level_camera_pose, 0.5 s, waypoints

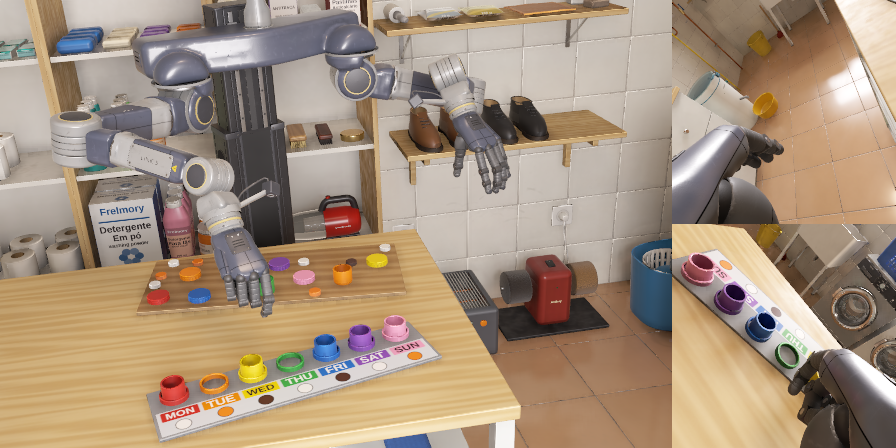R -179 636 1112, 0 100 -1, 48 0 -88, 36, tips 15 12 112, 15 82 113, 6 44 74, -10 41 65, -21 39 58. L 253 579 1498, 0 100 0, -47 0 89, 96, tips 15 12 123, 21 -106 124, 4 -106 125, -13 -107 122, -28 -104 102. Base. Camera 691, -3 40 91, 100 7 0
R455659528500600499548500412036t500500500i500500500m500500500r500500500l500500500 L563645625500600500453500589096t500500500i500500500m500500500r500500500l500500500 B500500500

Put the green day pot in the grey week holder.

R455661561500600500558500419036t501499500r500499502l500500501 L563645624
